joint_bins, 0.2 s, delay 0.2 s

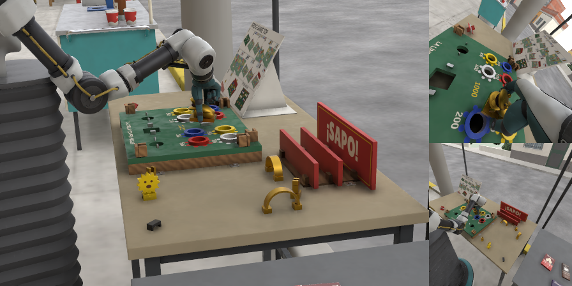R joints 29 -5 85 25 -91 -49, 547 -107 95, 0 0 -100, 56 83 0, 46, tips 16 16 124, 24 78 125, 7 78 125, -10 43 56, -22 42 51. Torso joints 424. Base. Camera -215 -1741 600, 42 85 -31, 89 -45 -4

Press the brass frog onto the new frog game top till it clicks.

143 126 100 133 129 108 83 128 128 128 128 128 128 128 128 128 128 128 128 128 128 128 128 128 128 128
